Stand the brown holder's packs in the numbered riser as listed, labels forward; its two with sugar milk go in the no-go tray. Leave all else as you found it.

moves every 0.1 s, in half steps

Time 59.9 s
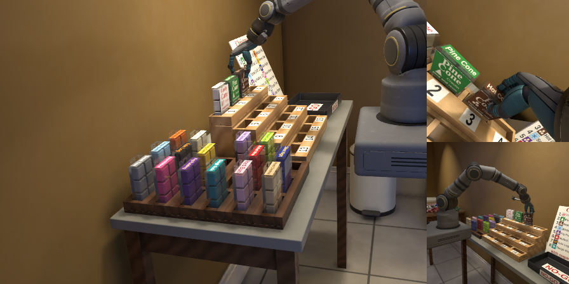C519 R517569609499600501408499540020t512523604i518555606m503556605e598499550

R497510503
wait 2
Rt501511497i500493498m500497499
Rt500504499i500497499m500499500
R500498500t500499500i500501500m500501500
Rt500499500i500501500m500502500
R500496500t500498500i500502500m500502500
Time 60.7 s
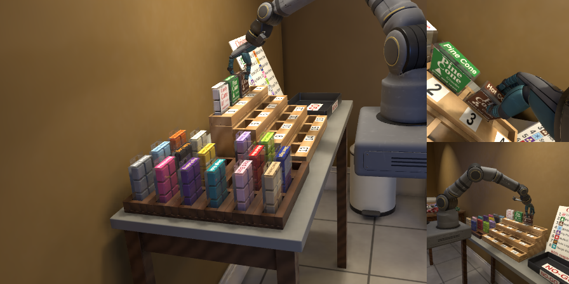C519 R517570609500600499408500540023t512521605i518557606m503558605e597500551

R498492499t500498500i500503500m500503500
R498476499t500495500i500506500m500505500
R498456499t501496500m500503500
R500436500i500503500m500502500
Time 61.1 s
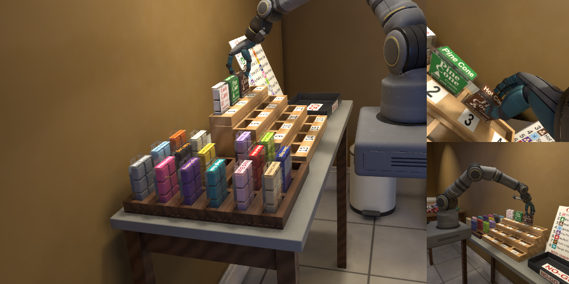C519 R517566609500600499408500540031t512518605i518562606m503562605e597499550

R497428497
R479440484
R459462468
R435482448
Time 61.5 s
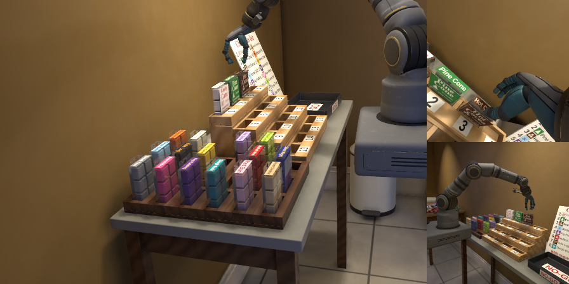C519 R514556607500600499408500540033t512516605i518562606m503562605e596496547

R417494432500498500500e460498485
R410504420e457500482
R409512414
R416520409
